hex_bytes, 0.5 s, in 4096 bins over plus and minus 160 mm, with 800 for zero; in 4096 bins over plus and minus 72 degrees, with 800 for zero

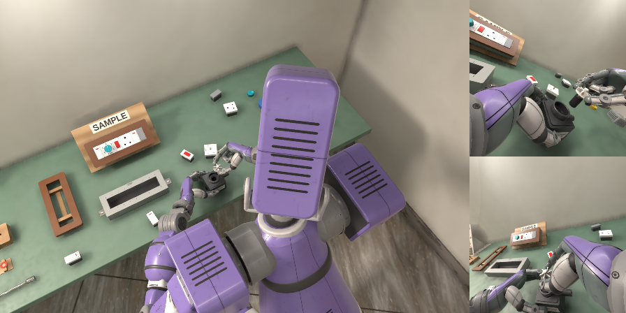R -73 1092 637, -71 61 -35, -44 -1 90, 12, tips 14 28 124, 15 65 125, 6 45 63, -10 43 56. L -105 1175 623, 77 45 46, 51 0 -86, 57, tips 15 -9 124, 21 -81 125, 4 -82 125, -12 -82 122. Base. Camera 1210, -2 85 53, 100 2 0

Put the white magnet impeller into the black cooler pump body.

7BF807914800800800FFF8008008008008008008008008008008008008008008008008008008F1800800800800800800800800800800800800800800800
